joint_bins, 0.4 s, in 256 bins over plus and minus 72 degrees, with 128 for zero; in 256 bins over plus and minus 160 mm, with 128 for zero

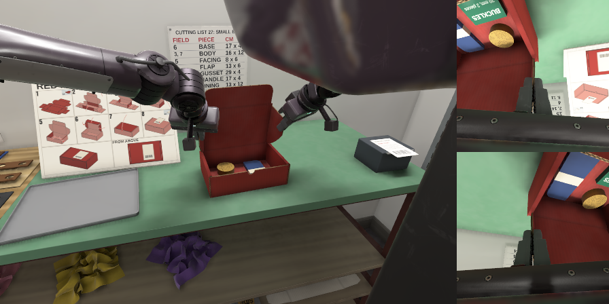R joints 6 47 -43 117 -18 -52 56, 468 -125 153, 60 19 -77, -38 92 -7, 2. L joints 36 56 -78 118 -12 -52 77, 465 122 153, 63 -16 -76, 32 95 6, 2. Torso joints 927. Base. Camera -144 192 434, 85 -21 -48, -24 -97 0

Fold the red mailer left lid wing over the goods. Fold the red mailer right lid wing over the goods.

129 126 110 129 170 120 115 0 130 117 108 125 179 109 114 1 128 128 128 128
